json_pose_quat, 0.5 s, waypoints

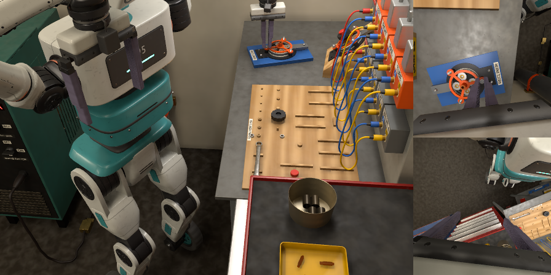R 330 -230 450, 0 0 -100, 0 100 0, 128. L 97 689 59, 0 0 -100, -75 -66 0, 12. Base. Camera 944 -629 954, -51 55 -66, 77 63 -7
{"right": {"position": [0.330, -0.230, 0.450], "rotation": [0.000, 0.000, -1.000, 0.000], "gripper": 0.128}, "left": {"position": [0.097, 0.689, 0.059], "rotation": [0.001, -0.910, 0.414, 0.000], "gripper": 0.012}, "base": [0.000, 0.000, 0.000]}

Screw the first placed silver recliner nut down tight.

{"right": {"position": [0.329, -0.231, 0.450], "rotation": [0.000, 0.000, -1.000, 0.001]}, "left": {"rotation": [0.000, -0.541, 0.841, -0.001], "gripper": 0.000}, "base": [0.000, 0.000, 0.001]}
